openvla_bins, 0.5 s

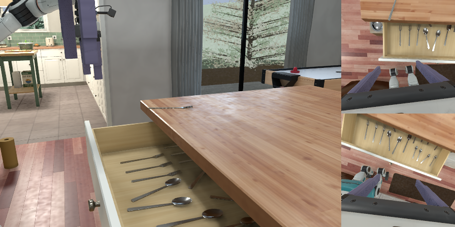R -176 -114 555, 1 96 28, 53 23 -82, 128. L -266 -137 974, 3 96 28, 51 23 -83, 128. Camera 478, -1 -96 -28

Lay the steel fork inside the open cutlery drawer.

128 128 128 128 128 128 255 202 143 182 138 180 105 124
